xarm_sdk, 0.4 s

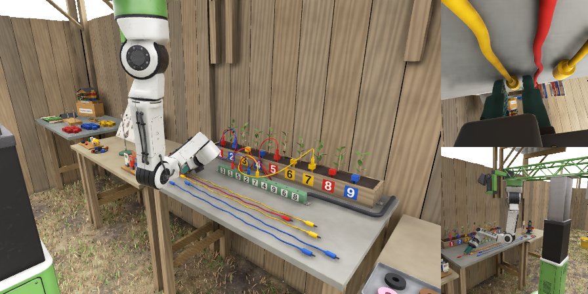R 676 288 19, 0 79 -61, -100 0 0, 20. Base. Camera -93 -712 538, 68 67 -30, 70 -72 -2
arm.set_servo_cartesian([676.3, 288.4, 19.2, 179.9, 52.1, -90.2])
arm.set_gripper_position(185)
base.move(0.0, 0.0, 0.0)

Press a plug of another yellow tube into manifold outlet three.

arm.set_servo_cartesian([676.4, 288.1, 19.3, 179.9, 52.1, -90.2])
arm.set_gripper_position(4)
base.move(0.0, 0.1, 0.0)
